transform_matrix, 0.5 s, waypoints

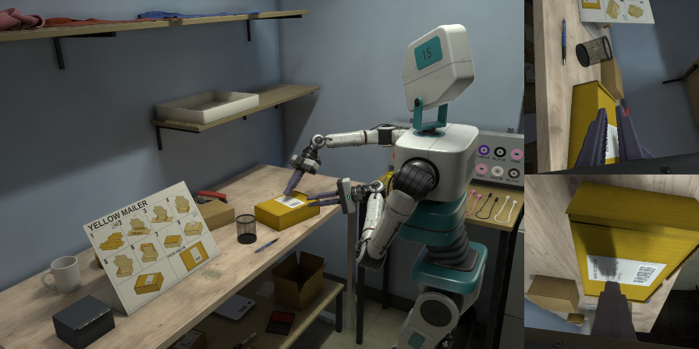R 635 -33 104, 22 67 -71, -95 31 0, 0. L 489 36 120, 92 33 -21, 24 -3 97, 14. Base. Camera -276 1493 850, 53 -78 -35, -84 -54 -5
right matrix: -0.220 -0.950 0.222 0.635 -0.672 0.313 0.671 -0.033 -0.707 -0.002 -0.707 0.104; gripper: 0.000
left matrix: -0.310 0.236 0.921 0.489 0.945 -0.029 0.326 0.036 0.103 0.971 -0.214 0.120; gripper: 0.014
base: 0.000 0.000 0.000

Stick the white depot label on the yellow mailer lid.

right matrix: -0.221 -0.950 0.221 0.622 -0.671 0.313 0.673 -0.030 -0.708 0.001 -0.706 0.083
left matrix: -0.319 0.228 0.920 0.484 0.942 -0.033 0.335 0.047 0.107 0.973 -0.204 0.126
